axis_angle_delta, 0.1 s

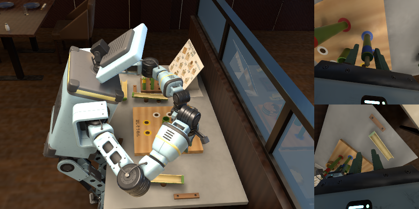R 431 -396 320, 14 11 -98, -68 -71 -18, 26. L 489 -97 149, -1 0 -100, -62 -79 0, 42. Base. Camera 86 -1098 1193, 20 74 -64, 97 -22 5

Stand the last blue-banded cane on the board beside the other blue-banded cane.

right position: 0.0 0.0 0.0
left position: 0.0 0.0 2.1
base: 0.0 0.0 0.0
